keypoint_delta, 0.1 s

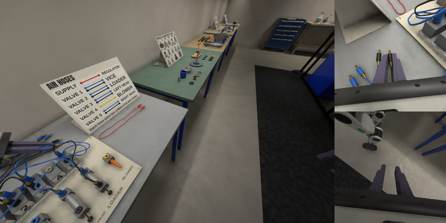R 459 318 124, -34 94 0, -2 0 100, 27. L -567 491 269, 57 71 42, 59 0 -80, 13. Base. Head -1 44. Camera 514, 0 69 72, 100 0 0

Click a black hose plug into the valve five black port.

R500500500 L501471498492500512508499493 B500500500
